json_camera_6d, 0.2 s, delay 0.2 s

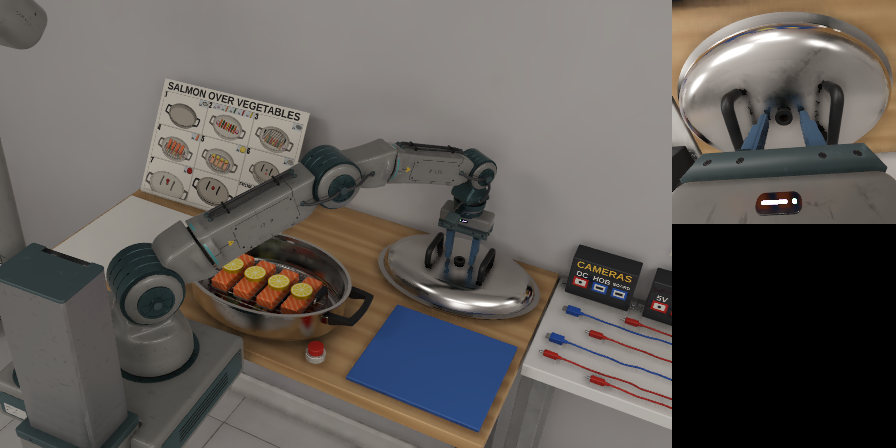R 281 70 1702, -5 83 56, -89 -29 36, 44. Base. Camera 1067, 4 -83 -56
{"arm": {"position": [0.281, 0.070, 1.702], "rotation": [-0.457, 0.479, -0.750, -0.888, -0.289, 0.357], "gripper": 0.044}, "base": [0.000, 0.000, 0.000]}

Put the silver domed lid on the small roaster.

{"arm": {"position": [0.281, 0.076, 1.706], "rotation": [-0.457, 0.480, -0.749, -0.888, -0.289, 0.357], "gripper": 0.044}, "base": [0.000, 0.000, 0.000]}
